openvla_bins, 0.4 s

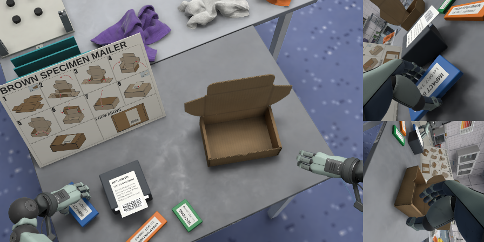R 353 117 1197, -12 -5 99, -97 -22 -13, 46, tips 13 10 105, 18 68 105, 3 69 105, -10 69 102. L -300 239 1265, 5 38 93, -76 62 -21, 53, tips 14 -6 105, 18 -72 105, 4 -72 105, -11 -72 102. Base. Camera 1287, -2 -40 -92

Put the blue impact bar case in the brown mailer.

128 128 128 128 128 128 146 128 128 128 128 128 128 128 128 128 128 128 128 161 95 88 128 124 118 120 128 128 128 128 128 128 128 128 128 128 128 128 128 128 128
